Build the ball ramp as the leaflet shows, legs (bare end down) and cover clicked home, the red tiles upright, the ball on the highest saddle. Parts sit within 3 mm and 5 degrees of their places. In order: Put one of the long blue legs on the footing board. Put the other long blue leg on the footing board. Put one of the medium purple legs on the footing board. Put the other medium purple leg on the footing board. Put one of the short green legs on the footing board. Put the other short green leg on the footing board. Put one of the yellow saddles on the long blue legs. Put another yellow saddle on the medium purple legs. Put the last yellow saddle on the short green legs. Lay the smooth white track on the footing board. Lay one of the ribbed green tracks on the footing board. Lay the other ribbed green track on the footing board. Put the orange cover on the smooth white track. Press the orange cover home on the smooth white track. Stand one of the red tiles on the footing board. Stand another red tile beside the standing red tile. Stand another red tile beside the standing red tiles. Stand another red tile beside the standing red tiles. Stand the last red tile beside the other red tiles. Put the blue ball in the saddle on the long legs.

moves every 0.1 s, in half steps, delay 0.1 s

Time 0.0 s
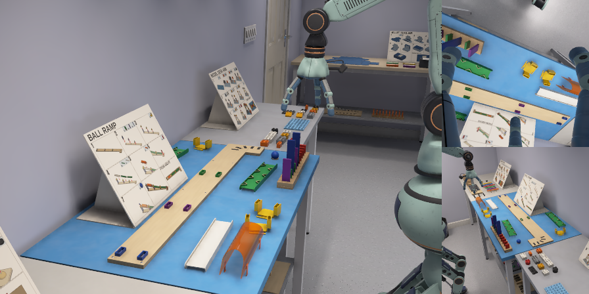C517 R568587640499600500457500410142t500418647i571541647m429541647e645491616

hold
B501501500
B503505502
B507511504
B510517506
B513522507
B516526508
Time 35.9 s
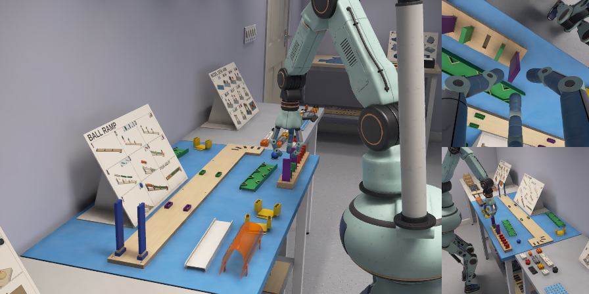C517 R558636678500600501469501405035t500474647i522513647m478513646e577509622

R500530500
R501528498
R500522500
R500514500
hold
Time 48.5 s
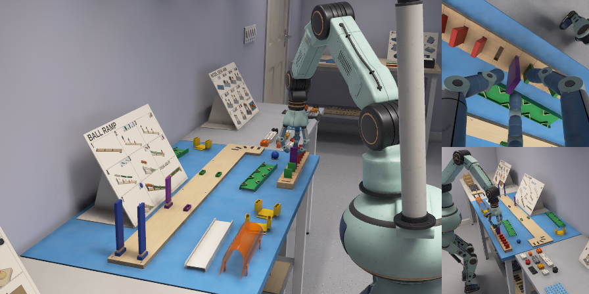C517 R569643710500600501469501405035t500474646i522513647m478512647e581525643

R498500499
Rt500504500i496497500m505497500
hold
Ri496497500m505497500
Rt500504501i495498500m505497500
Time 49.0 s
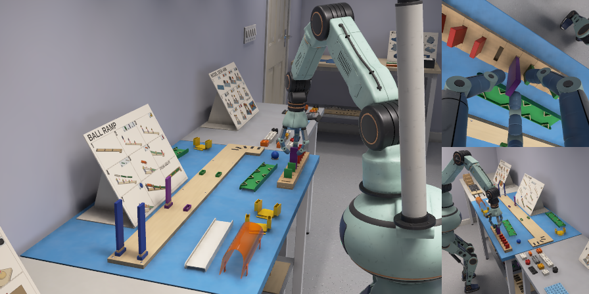C517 R569643710500600502469502405029t500477646i520511647m481511647e581526644

Rt500504501i496498500m505497500
Rt500504500i495498500m505497500
Rt500506500i496497500m505497500
Rt500506500i496497500m505497500
Rt500505500i495497500m505497500
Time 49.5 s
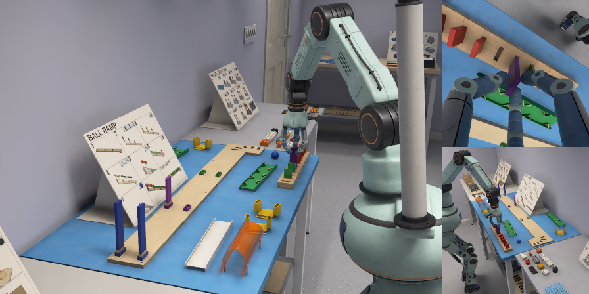C517 R569643710500600502469502405016t500483647i514508647m488507647e581526644

Rt500501500i495497500m501499500
Rt500500499i495497499m500499499
Ri494496499
Ri494496499
Rt500503499i499499499m503498499
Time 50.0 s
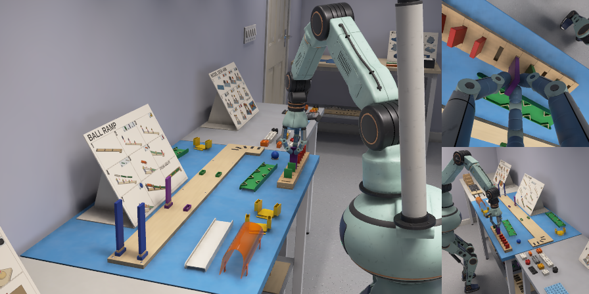C517 R569643710500600502469502405009t500484647i508505647m490506647e581526644

Rt500514494i488492491m515491491
Rt500524487i477485480m526485480
Rt500529481i470480471m531481472
hold
Rm529482472
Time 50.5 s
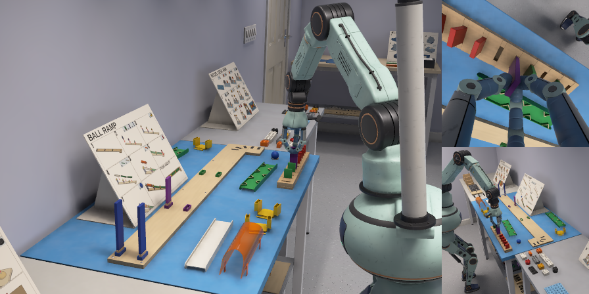C517 R569643710500600502469502405002t500487646i505505645m494505645e581526644

Ri470481472
Rm529482473
Rt500526483
hold
R500490500
R500472500
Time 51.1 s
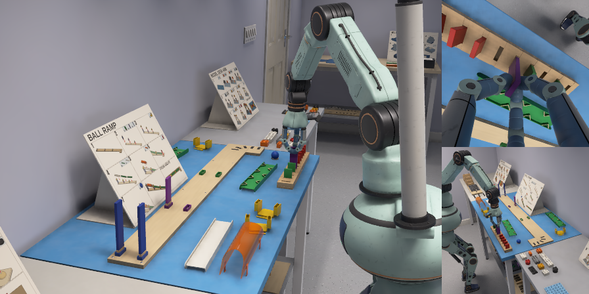C517 R569643710500600501469502405002t500488646i505505645m495505645e581526644

R495450496500502500500
R487428489500506500500
R470430473500514500500
R449448455500524500500
R435474441498532499500
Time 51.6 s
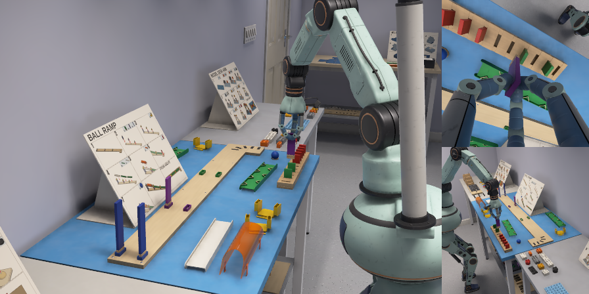C517 R564628706500600502462502408002t500488646i505505645m495505645e581518636

R427494433498534499500
R423506432498536499500
R423510432500536500500
R423510432499536502500
R424510430499536502500
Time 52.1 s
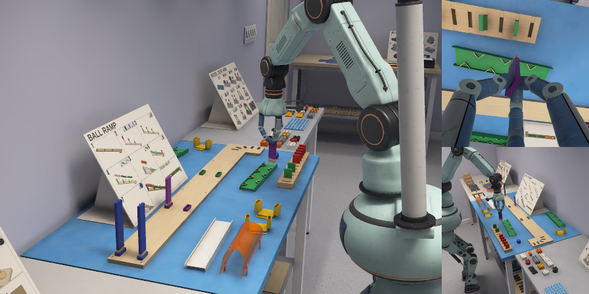C517 R544628687501600502434502425001t500488646i505505645m495505645e573512625

R426510431500536500500
R424510430500536500500
R423510432497536501500
R423510432497536501500
R423510432500536500500
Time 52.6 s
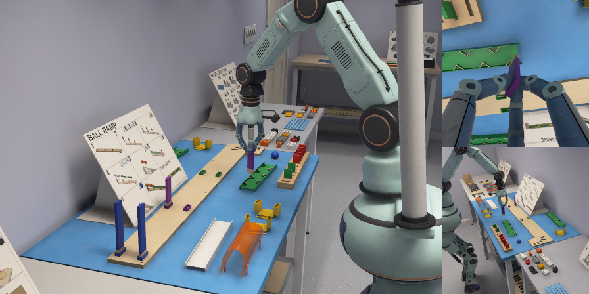C517 R523630668501600501413501451001t500488646i505505645m495505645e565512617

R423510432500536500500
R423510432499536502500
R423510432499536502500
R424510430500536500500
R423510432500536500500
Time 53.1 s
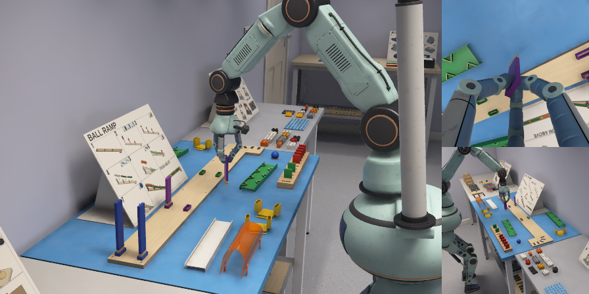C517 R503633649501600501401501483001t500488646i505505645m495505645e555514609

R423510432499536502500
R425510433499536502500
R429510434499534502500
R433510440499532502500
R445508453500526500500
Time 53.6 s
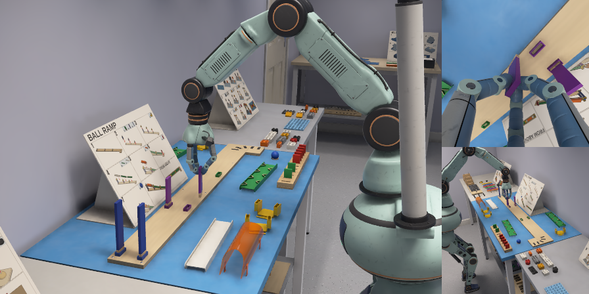C517 R482636630501600501401501516001t500488646i505505645m495505645e545520602

R464506467500518500500
R477502481499510502500
R489500489499506502500
R493500495
hold
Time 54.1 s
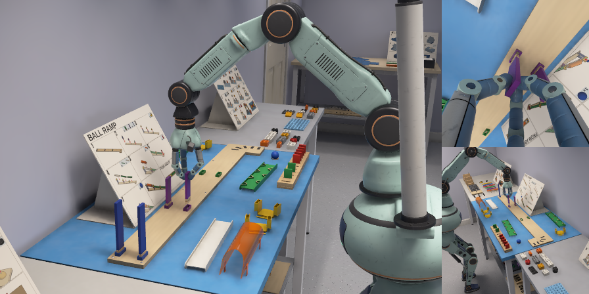C517 R475637623501600500404501529001t500488646i505505645m495505645e540524599

hold
hold
R502512501499502502500
R500522500499504502500
R500522500
R500520500
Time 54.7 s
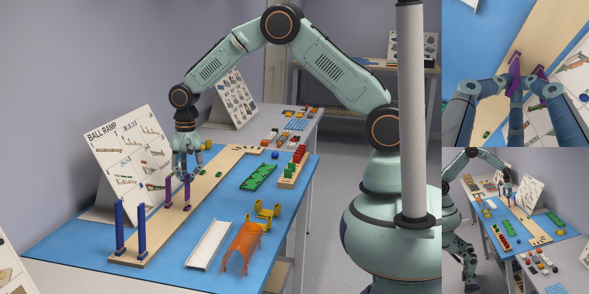C517 R474639623500600500405500531001t500488646i505505645m495505645e539525600

R500518500502500501500
R500518500
R500516500
R502522501
R500522500
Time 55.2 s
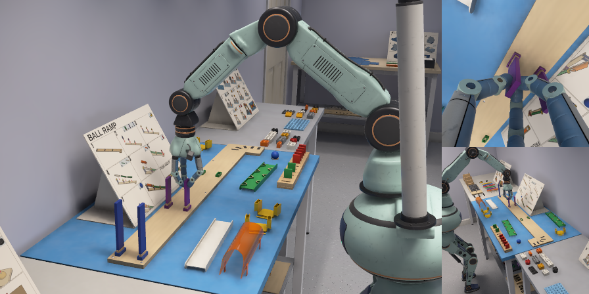C517 R474643623500600501405499531001t500488646i505505645m495505645e538526600

R500518500t500526483
R500510500
R500502500
R500496500
R500492500
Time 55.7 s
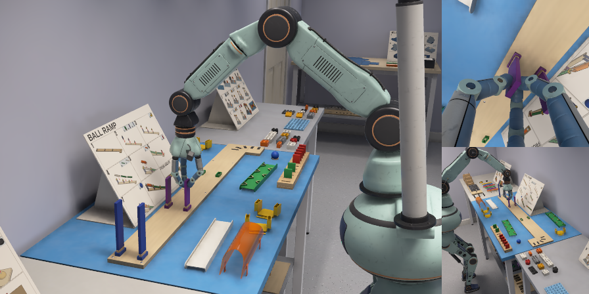C517 R474643623500600501405500531001t500488645i504505645m495505645e538526600

R500492500
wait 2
Rt500514493i483489488m516489489
Rt500501500i499500500m501500500
Rt500498500i502501500m498501500
Rt500496499i503502499m497502499
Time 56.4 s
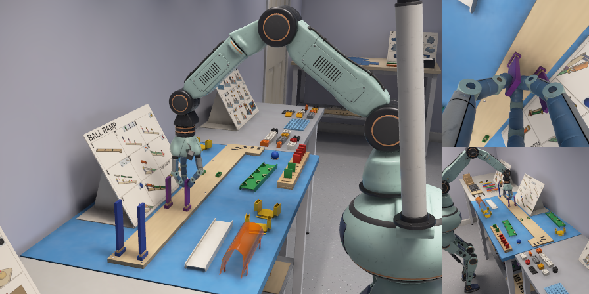C517 R474642624500600501405500531005t500486647i506506647m494506646e538526600

Rt500490499i511506499m490505499
Rt500488499i512505500m489505500
Rt500493500i511504501m490504501
Rt500500501
R500500500m497501501
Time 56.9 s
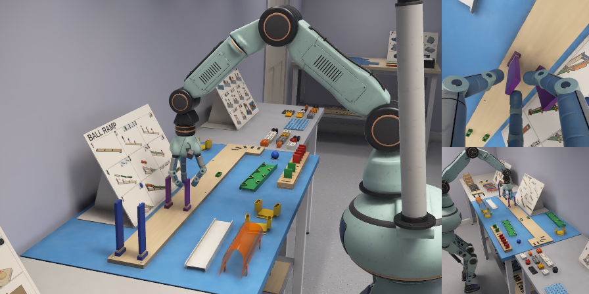C517 R474642624500600501405500531029t500475646i518511646m482511646e538526600

hold
Ri501500500
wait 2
R500480500
R503460503500498500500t500497500i502501500m497501500
R520448516500490500500
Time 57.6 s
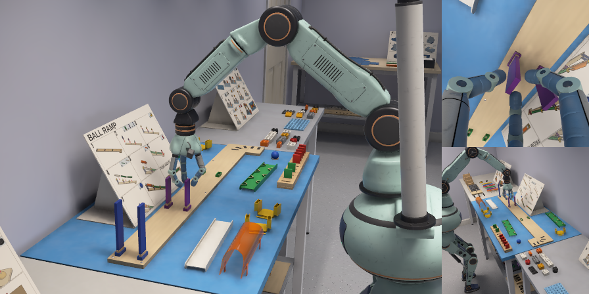C517 R474640624500600501405500531029t500477647i520512646m481512646e539525599

R541450533498480499500m498501500
R560472549498472499500
R572496562501466498500
R577510566501462498500
R578514564500462500500
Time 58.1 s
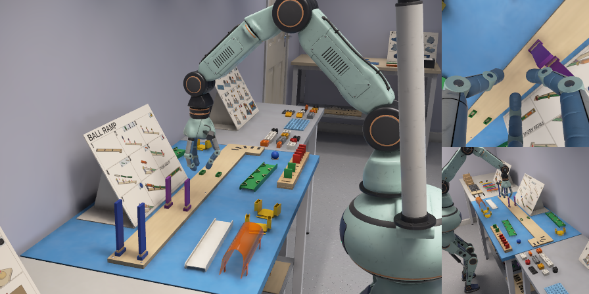C517 R487631634500600500401500511034t500474647i522513646m478513646e548517602

R578514564500462500500
R578514564501462498500
R578514564501462498500
R576514564500462500500
R576514564500464500500
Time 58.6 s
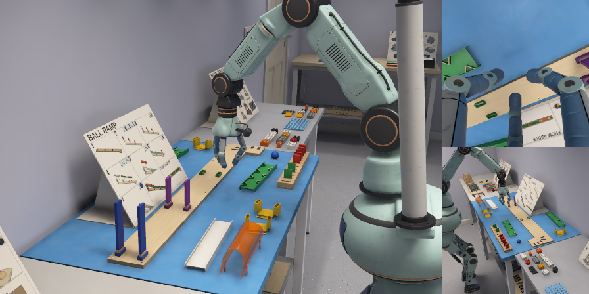C517 R508635652500600500403500475034t500474647i522513646m478513646e556514610

R577514566501462498500
R577514566501462498500
R578516564503462499500
R578514564502462501500
R576514564500462500500
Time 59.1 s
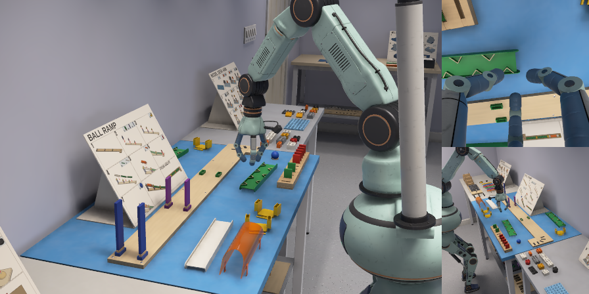C517 R529639670500600501418500443034t500474647i522513646m478513646e563515620

R577514566501462498500
R576514564503462499500
R576514564502462501500
R576514564500464500500
R574514563501464498500
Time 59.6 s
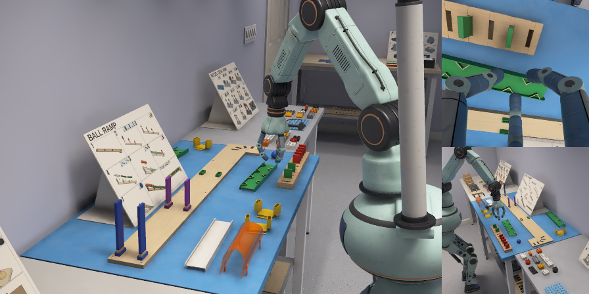C517 R550643688499600501443500418034t500474647i522513646m478513646e572518631

R568514558503466499500
R552510544503474499500
R536506529501482498500
R518502515
hold
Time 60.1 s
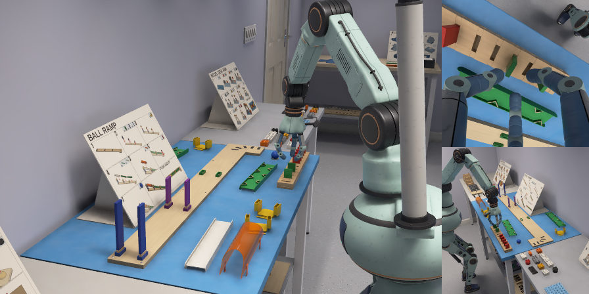C517 R566646702500600501467501405034t500474647i522513646m478513646e578523640

R500500500502500501500
hold
R500500500500500500500
hold
R498504499
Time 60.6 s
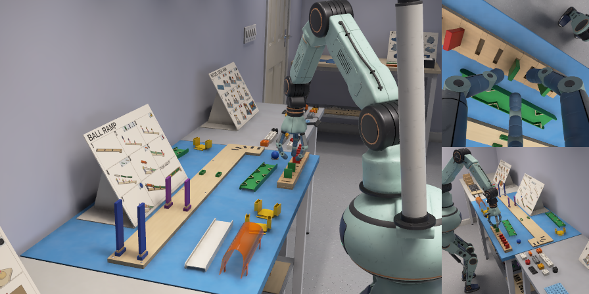C517 R567646702500600501468501405034t500474647i522513646m478513646e579523641

R498514499
R500526500
R500530500
R500530500
R500528500
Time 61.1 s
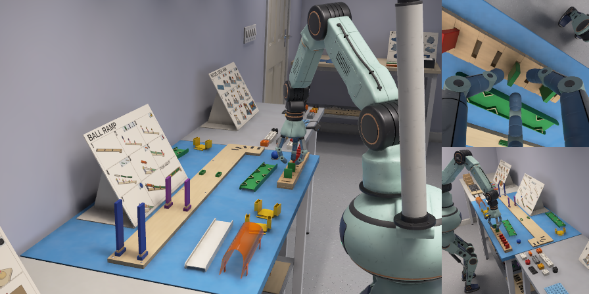C517 R566651702500600501468501405034t500474647i522513646m478513646e578526643

R500524500
R501514498
hold
R500500500
Rt500505500i496498500m504498500
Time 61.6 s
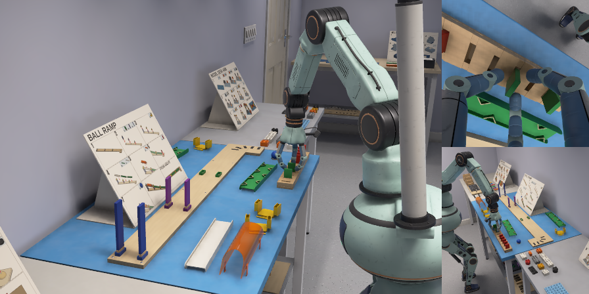C517 R566656702500600501468501405034t500474647i522513646m478513646e577529645

hold
Rt500505500i496498500m504498500
Rt500505500i496497500m504497500
Rt500505500i496497500m504497500
Rt500505500i496497500m504497500
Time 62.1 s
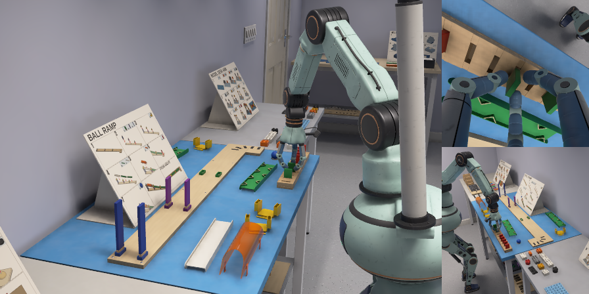C517 R566656702500600501468501405023t500481647i517510647m483510647e577529645

Rt500505500i496498500m504498500
Rt500505500i496498500m504498500
Rt500505500i496498500m504498500
Rt500500499i498499500m505497500
Ri500500499
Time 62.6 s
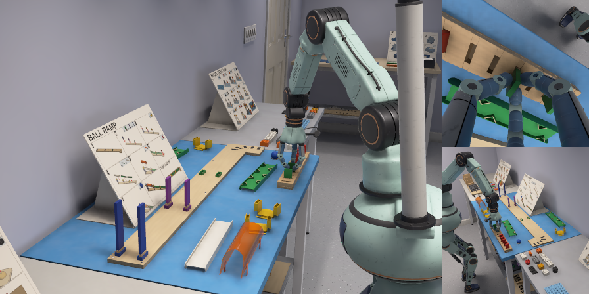C517 R566656702500600501468501405012t500487648i512508647m488508647e577529645

Rm505496499
Rt500509497i492495496m507495496
Rt500520490i479487487m518488486
Rt500528483i470482476m527483475
Rt500529481i473481476m527480474
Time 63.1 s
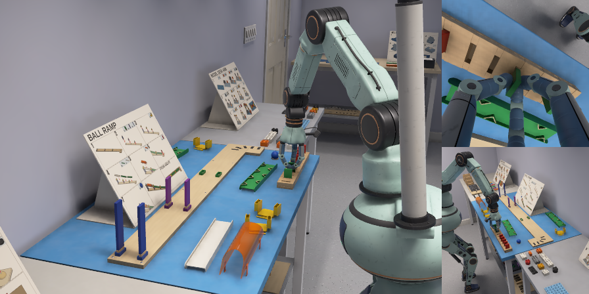C517 R566656702500600501468501405003t500488646i506506644m494506645e577529645

Ri475482477m526481475
Ri474482476
Rt500527483
Rm525480476
Rt500527482m527481474
R500496500
R498480499
